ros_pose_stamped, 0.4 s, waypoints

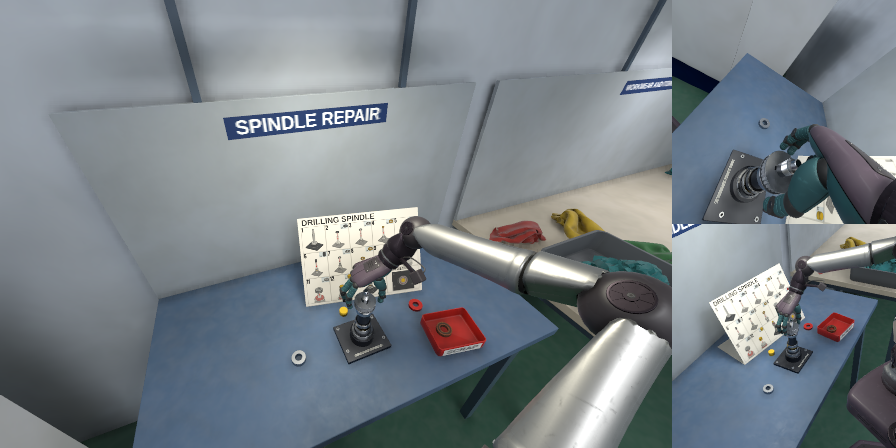R 499 122 178, 0 -1 -100, -21 98 0, 70, tips 15 3 125, 24 88 126, 6 87 125, -10 42 58, -22 40 53. Base. Camera 30 160 766, 81 7 -58, 8 -100 0
pose: {position: {x: 0.4989, y: 0.1224, z: 0.1784}, orientation: {x: 0.107, y: -0.994, z: 0.002, w: 0.001}}
gripper: {position: 0.0695}
thumb: {thumb_x: 0.0149, thumb_y: 0.0030, thumb_z: 0.1247}
index: {index_x: 0.0235, index_y: 0.0877, index_z: 0.1257}
middle: {middle_x: 0.0061, middle_y: 0.0873, middle_z: 0.1250}
ring: {ring_x: -0.0101, ring_y: 0.0423, ring_z: 0.0582}
little: {little_x: -0.0218, little_y: 0.0404, little_z: 0.0532}
base: {forward: 0.0000, left: 0.0000, turn_left: 0.000}

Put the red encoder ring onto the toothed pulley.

pose: {position: {x: 0.5495, y: 0.1166, z: 0.1784}, orientation: {x: 0.107, y: -0.994, z: 0.002, w: 0.001}}
gripper: {position: 0.0688}
thumb: {thumb_x: 0.0149, thumb_y: 0.0049, thumb_z: 0.1247}
index: {index_x: 0.0235, index_y: 0.0889, index_z: 0.1255}
middle: {middle_x: 0.0061, middle_y: 0.0883, middle_z: 0.1250}
ring: {ring_x: -0.0100, ring_y: 0.0409, ring_z: 0.0640}
little: {little_x: -0.0208, little_y: 0.0395, little_z: 0.0562}
base: {forward: -0.0004, left: 0.0003, turn_left: 0.000}
